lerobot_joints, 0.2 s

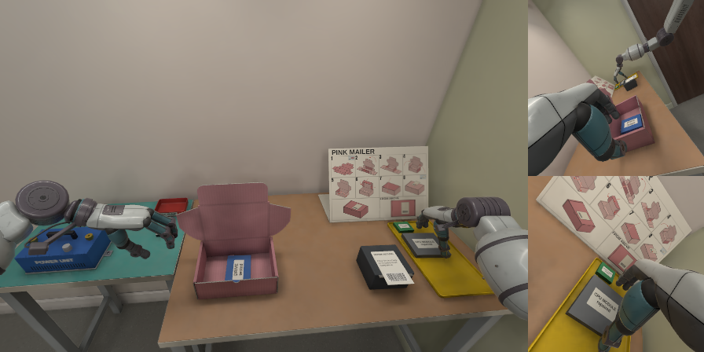R joints 59 36 -20 70 35 -62 -10, 882 -480 49, 5 -21 -98, 98 19 1, 113, tips 21 -9 153, 29 124 155, 6 124 155. L joints 19 68 1 112 114 -58 -56, 567 359 200, 15 -32 -94, -39 85 -35, 50, tips 21 -23 153, 30 -93 154, 6 -93 155. Torso joints 497. Base. Head 9 32. Camera 193 15 686, 83 14 -53, 16 -99 0
{"right_j1.pos": 58.7, "right_j2.pos": 36.0, "right_j3.pos": -20.2, "right_j4.pos": 70.5, "right_j5.pos": 34.8, "right_j6.pos": -61.9, "right_j7.pos": -9.8, "right_grip.pos": 95, "right_thumb_x.pos": 21.2, "right_thumb_y.pos": -9.0, "right_thumb_z.pos": 153.3, "right_index_x.pos": 29.4, "right_index_y.pos": 123.6, "right_index_z.pos": 154.8, "right_middle_x.pos": 5.7, "right_middle_y.pos": 124.4, "right_middle_z.pos": 154.9, "left_j1.pos": 18.8, "left_j2.pos": 68.3, "left_j3.pos": 0.7, "left_j4.pos": 111.9, "left_j5.pos": 113.9, "left_j6.pos": -58.1, "left_j7.pos": -55.8, "left_grip.pos": 42, "left_thumb_x.pos": 21.5, "left_thumb_y.pos": -22.8, "left_thumb_z.pos": 153.1, "left_index_x.pos": 29.7, "left_index_y.pos": -93.3, "left_index_z.pos": 154.4, "left_middle_x.pos": 6.0, "left_middle_y.pos": -92.9, "left_middle_z.pos": 154.6, "t1.pos": 497.4, "forward.pos": 0.0, "left.pos": 0.0, "turn_left.pos": 0.0, "pan.pos": 9.3, "tilt.pos": 32.3}

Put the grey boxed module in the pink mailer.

{"right_j1.pos": 58.5, "right_j2.pos": 35.8, "right_j3.pos": -20.2, "right_j4.pos": 70.3, "right_j5.pos": 34.7, "right_j6.pos": -61.5, "right_j7.pos": -9.8, "right_grip.pos": 94, "right_thumb_x.pos": 21.3, "right_thumb_y.pos": -8.8, "right_thumb_z.pos": 153.5, "right_index_x.pos": 29.4, "right_index_y.pos": 123.7, "right_index_z.pos": 154.7, "right_middle_x.pos": 5.7, "right_middle_y.pos": 124.2, "right_middle_z.pos": 154.9, "left_j1.pos": 18.8, "left_j2.pos": 68.3, "left_j3.pos": 0.8, "left_j4.pos": 111.9, "left_j5.pos": 113.9, "left_j6.pos": -58.1, "left_j7.pos": -55.8, "left_grip.pos": 42, "left_thumb_x.pos": 21.3, "left_thumb_y.pos": -22.6, "left_thumb_z.pos": 153.1, "left_index_x.pos": 29.7, "left_index_y.pos": -93.4, "left_index_z.pos": 154.4, "left_middle_x.pos": 6.0, "left_middle_y.pos": -92.9, "left_middle_z.pos": 154.6, "t1.pos": 497.4, "forward.pos": 0.0, "left.pos": 0.0, "turn_left.pos": 0.0, "pan.pos": 9.3, "tilt.pos": 32.3}
